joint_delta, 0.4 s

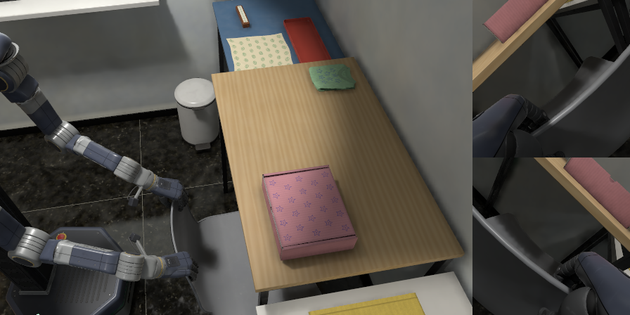R joints 4 23 8 65 27 -54 -47, 595 -206 755, 12 5 -99, 90 41 13, 13, tips 15 31 124, 21 61 125, 4 57 125, -13 56 122, -27 60 109. L joints -7 17 -25 74 -18 -52 37, 548 31 754, 12 -1 -99, -99 4 -12, 12, tips 15 -30 125, 21 -57 126, 4 -57 126, -13 -60 121, -28 -59 109. Torso joints 600. Base. Camera 778 -754 1996, -1 63 -78, 100 1 -1

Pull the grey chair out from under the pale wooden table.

R500500500500500500500493t500502500i500494500m500496499r500499499l500493500 L500500500500500500500488t501486496i499509497m500505498r500510500l501508500
